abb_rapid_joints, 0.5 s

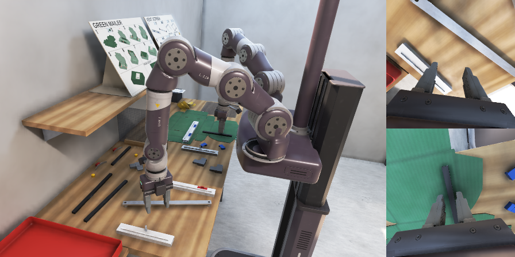R joints 49 54 6 123 -4 -3 -45, 263 -419 40, 1 0 -100, 1 100 0, 26. L joints 18 49 5 121 -2 5 115, 373 288 69, -1 0 -100, -76 -65 0, 54. Torso joints 828. Base. Camera 117 904 681, 21 -87 -44, -97 -25 4
T_ROB_R: MoveAbsJ [48.8,53.8,5.6,123.4,-3.5,-3.1,-44.9], vmax, fine, tool0;
T_ROB_R: g_MoveTo 25.8;
T_ROB_L: MoveAbsJ [17.6,49.3,5.0,120.7,-1.8,5.3,114.8], vmax, fine, tool0;
T_ROB_L: g_MoveTo 53.8;
Set_torso [827.7];
Set_base [0.0,0.0,0.0];

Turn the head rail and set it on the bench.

T_ROB_R: MoveAbsJ [48.8,53.8,5.6,123.4,-3.7,-3.1,-44.8], vmax, fine, tool0;
T_ROB_L: MoveAbsJ [8.0,48.2,5.3,126.5,-8.3,0.2,91.4], vmax, fine, tool0;
Set_base [0.0,-0.2,0.0];
